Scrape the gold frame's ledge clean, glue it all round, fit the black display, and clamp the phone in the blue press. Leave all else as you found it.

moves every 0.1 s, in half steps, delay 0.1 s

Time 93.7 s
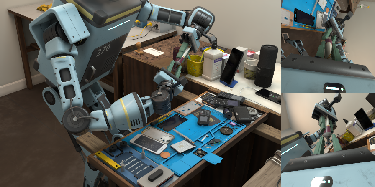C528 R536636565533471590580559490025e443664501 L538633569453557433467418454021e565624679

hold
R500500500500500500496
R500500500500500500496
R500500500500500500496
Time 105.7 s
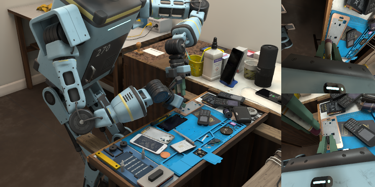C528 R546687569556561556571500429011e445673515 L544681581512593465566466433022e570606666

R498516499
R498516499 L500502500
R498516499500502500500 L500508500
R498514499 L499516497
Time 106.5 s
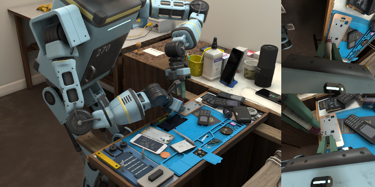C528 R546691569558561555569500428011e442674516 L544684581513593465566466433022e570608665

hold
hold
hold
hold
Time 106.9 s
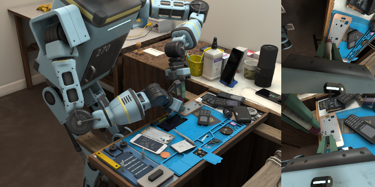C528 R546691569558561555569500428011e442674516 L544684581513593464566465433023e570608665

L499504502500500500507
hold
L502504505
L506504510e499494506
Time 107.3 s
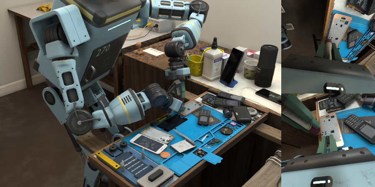C528 R546691569558561555569500428011e442675516 L543684581513592464566465434022e570609666

L509504513e500490509
L510504512e500494509
L510504512
L510504512
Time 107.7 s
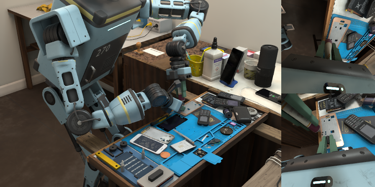C528 R546691569558560555569500428011e442675516 L545684583513592464566465434022e570607668

L510504512
L510504512
L510504512
L510504512
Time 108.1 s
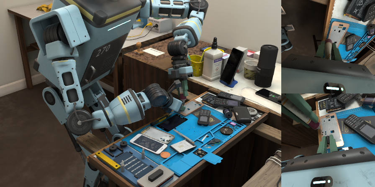C528 R546691569558561555569500428011e442675516 L547684585513592464566465434022e570607671

L510504512
L511504510
L511504510
L510504512
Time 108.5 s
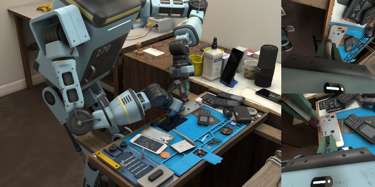C528 R546691569558561555569500428011e442675516 L549684587513592464566465433022e569607673

L510504512
L510504512
L510504512
L510504512
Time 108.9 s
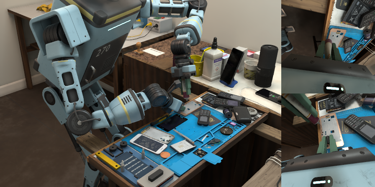C528 R546691569558561555569500428011e442675516 L551684589513592464566465434022e569606676

L510504512
L510504512
L510504512
L510504512
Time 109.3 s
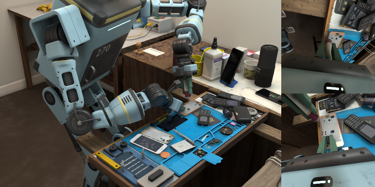C528 R546691569558561555569500428011e442675516 L553684591513592464566465434022e568606679

L510504512
R500506500 L510504512
L510504512
L510504512
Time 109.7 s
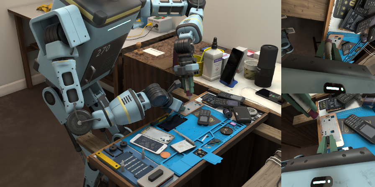C528 R546691569558561555569500428011e442675516 L555684593513592464566465434022e568606681

hold
L503504504
hold
hold
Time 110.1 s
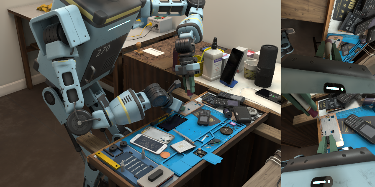C528 R546691569558561555569500428011e442675516 L556684593513592464566465434022e568605683

L504504506
L509504509
L511504510
L511504510
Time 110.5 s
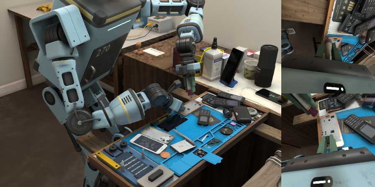C528 R546691569558561555569500428011e442675516 L557684594513592464566465434022e567605684

L513504506
L515504501
L513504495
L511504492
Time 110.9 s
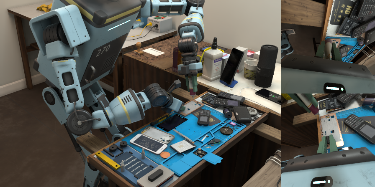C528 R546691569558561555569500428011e442675516 L559683595513592464566465434022e567605685

L511504492e503492484
L511504492e503490484
L511504492e503498490
L509504491502500501500
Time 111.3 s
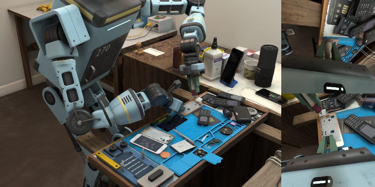C528 R546691569557561555569500428011e442674516 L561683593513592464566465434022e568603683

L509504491
L512504490
L512504490
L511504492
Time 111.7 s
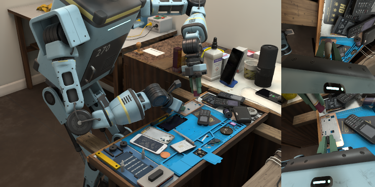C528 R546691569558561555569500428011e442675516 L563683591513593464566465433022e568604681

L511504492
L509504491
L509504491
L511504492
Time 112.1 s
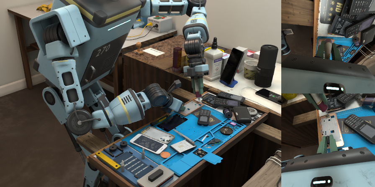C528 R546691569558561555569500428011e442675516 L565683589513593464566465433022e568604680

L512504490
L512504490
L509504491
L509504491
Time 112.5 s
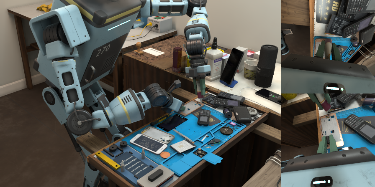C528 R546691569558561555569500428011e442675516 L567683587513593464566465433022e569604678

L508504488
L506504487
L502504487
L495504488
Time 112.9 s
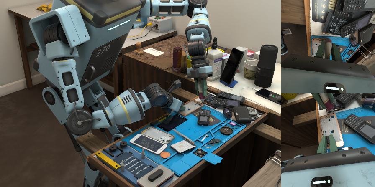C528 R546691569558561555569500428011e442675516 L569683585513593465566465433022e569604676

L492504489
L489504490
L489504490
L489504490
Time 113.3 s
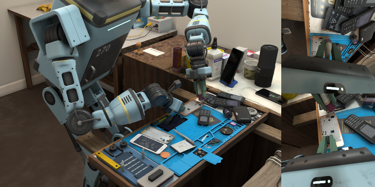C528 R546691569558561555569500428011e442675516 L567683583513593464566465433022e569604673

L489504490
L489504490
L489504490
L489504490
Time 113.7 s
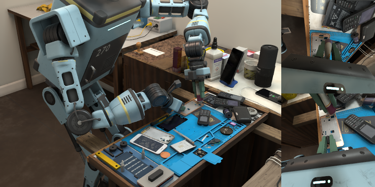C528 R546691569558561555569500428011e442675516 L565683581513593465566465433022e570604671

L489504490
L489504490
L489504490
L489504490
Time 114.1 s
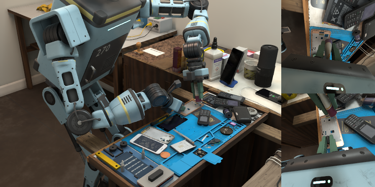C528 R546691569558561555569500428011e442675516 L563684579513593465566465433022e570605669

L489504490e501496485
L488504492
L490504493
L491504491
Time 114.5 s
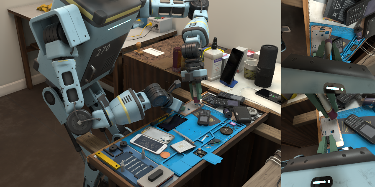C528 R546691569557561555569500428011e442674516 L561684577513593464566465433022e570604666

L489504490
L489504490
L489504490
L489504490
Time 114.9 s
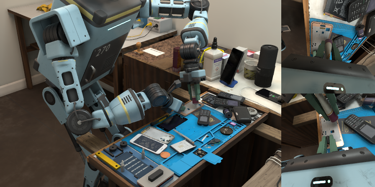C528 R546691569557561555569500428011e442674516 L559684575513593465566465433022e570605664

L489504490
L489504490
L489504490
L491504491
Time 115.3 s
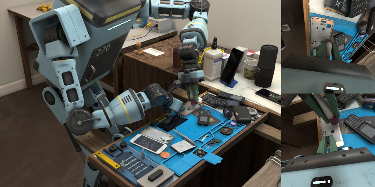C528 R546691569557561555569500428011e442674516 L557684573513593465566465433022e570605662

L491504491
L489504490
L489504490
L489504490
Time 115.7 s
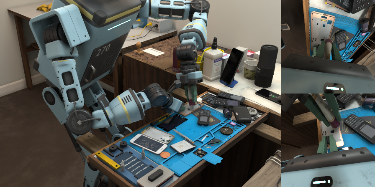C528 R546691569557561555569500428011e442674516 L555684571513593465566465433022e570606659

L489504490
L489504490
L489504490
L491504491
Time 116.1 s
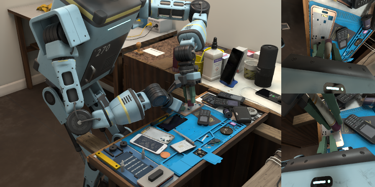C528 R546691569557561555569500428011e442674516 L553684569513593465566465433022e570606657

L494504495
hold
hold
hold
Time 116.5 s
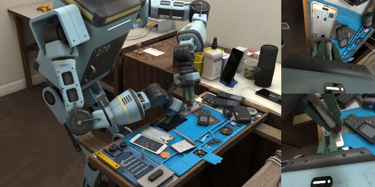C528 R546691569557561555569500428011e442674516 L552684568513593465566465433022e570607656

R497492496
R491480491498500504500 L499502502
R477470473496500505500
R463470457495500506500
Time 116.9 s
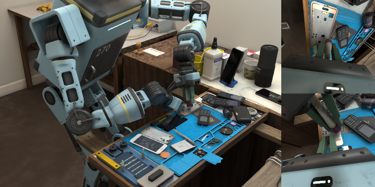C528 R544688567556562554569500428011e442674515 L552684568513593464566465433022e570607656

R454472449495500506500 L496502498
R453476450495500506500 L493502492
R463482457496500505500 L491502491
R475486470496498505500 L493502492
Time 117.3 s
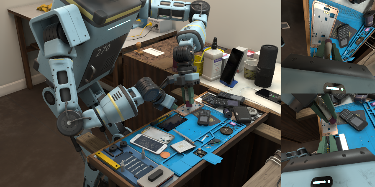C528 R535682557554567551569500428011e436670507 L551684567513593465566466433022e570607655

R487492485 L491502491
L491502491
L493502492
L493502492
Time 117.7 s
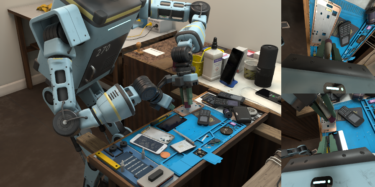C528 R532681554553568551569500428011e434668503 L550684566513593465566466433022e569607653

L493502492e498496486
L493502492
L491502491
L493502492
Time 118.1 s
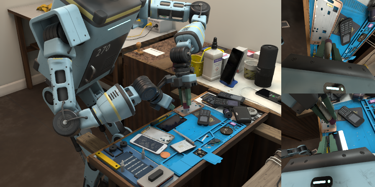C528 R532681554553568551570500428011e434668503 L548684564513593465566466433022e569607650

L495502496
hold
hold
L500490500500500500509
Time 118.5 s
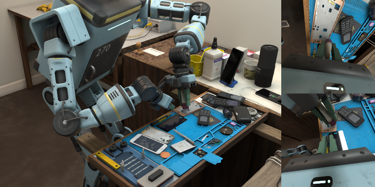C528 R532681554553568551570500428011e434668503 L547684563513593465566466433022e569607649

L499480502
L502470514
L503468526
L505470531500500500509
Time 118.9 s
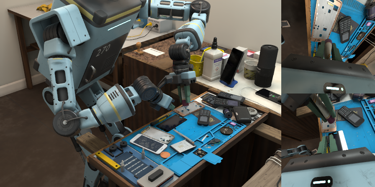C528 R532681554553568551570500428011e434668503 L547679565513593465566466433022e569605651

L503476530
L502486519
hold
hold
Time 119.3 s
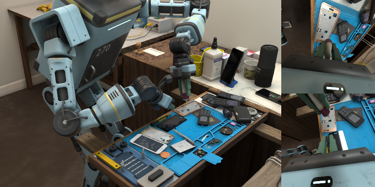C528 R532681554553568551570500428011e434668503 L548675570513593465566466433023e570602657

hold
L501510489
L499518479
L500526473
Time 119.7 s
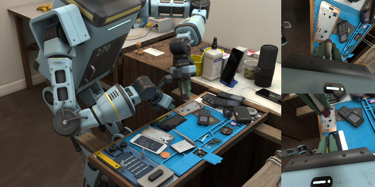C528 R532681554553568551570500428011e434668503 L548677569513593465566466433023e570602656

L500528473
L500526482e497510479
L502520492
hold
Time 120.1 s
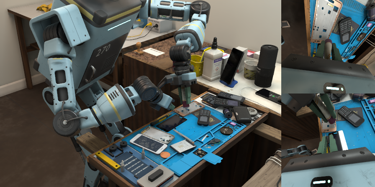C528 R532681554553568551570500428011e434668503 L548682564513593465566466433023e569606650

hold
hold
L500502500500500500507
L500504500
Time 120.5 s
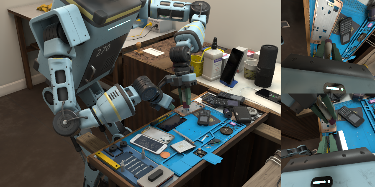C528 R532681554553568551570500428011e434668503 L548683564513593465566466433023e569606650

L500504500
L500502500
hold
hold
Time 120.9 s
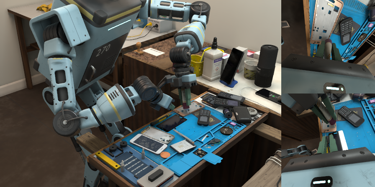C528 R532681554553568551570500428011e434668503 L548684564513593465566466433022e569606650

L495500497
L492500494
L491500491
L491502491
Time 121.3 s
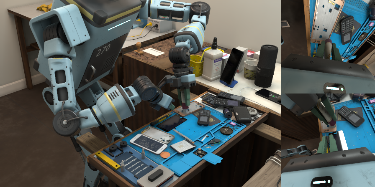C528 R532681554553568551570500428011e434668503 L547684563513593465566466433022e569607649

L488502492
L490500493
L489500495
L489500495
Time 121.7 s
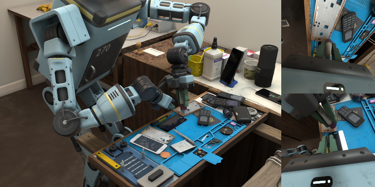C528 R532681554553568551570500428011e434668503 L545684561513593465566466433022e568607647

L486500497
L488500501
L493500501
hold
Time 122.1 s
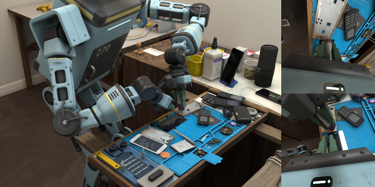C528 R532681554553568551570500428011e434668503 L542684561513593465566466433022e568608645

hold
hold
L497500505
L494500508
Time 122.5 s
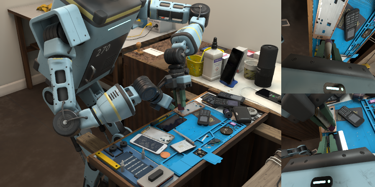C528 R532681554553568551570500428011e434668503 L542684561513593465566466433022e568608645

L493500510
L491500509
L490500511
L492500512
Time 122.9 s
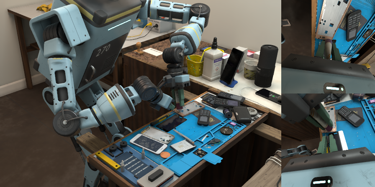C528 R532681554553568551570500428011e434668503 L540684563513593465566465433022e568608646

L493500510
L493500510
L491500509
L493502510
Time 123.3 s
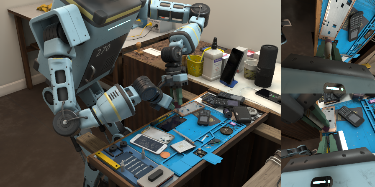C528 R532681554553568551570500428011e434668503 L539684566513593465566466433022e569608648

L493502510
L492500512
L490500511
L491500509
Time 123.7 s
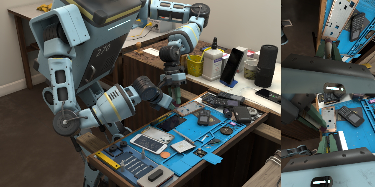C528 R532681554553568551570500428011e434668503 L537684568513593465566466433022e569609649

L491502509
L493502510
L493500510e501496503
L493500510e501494503
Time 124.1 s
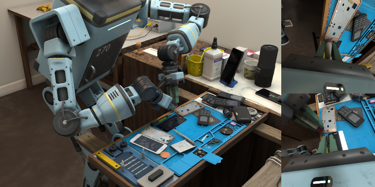C528 R532681554553568551570500428011e434668503 L535684570513593465566465433022e569609650

L493500510
L495500511
L501502512
L504502511
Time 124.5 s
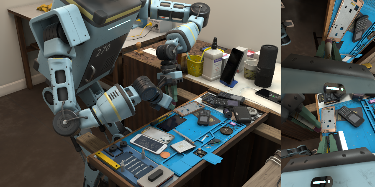C528 R532681554553568551570500428011e434668503 L534684572513593465566466433022e569608651

L503500508
hold
hold
hold
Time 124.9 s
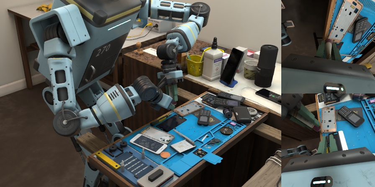C528 R532681554553568551570500428011e434668503 L535684573513593465566466433022e569608653

L505502504
L509502509
L510502512
L509502509
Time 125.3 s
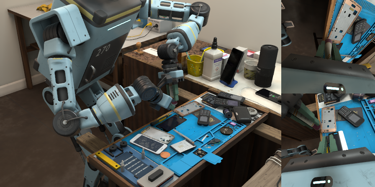C528 R532681554553568551570500428011e434668503 L536684575513593465566465433022e569608654

L510502507
L512502508
L512502508
L510502507
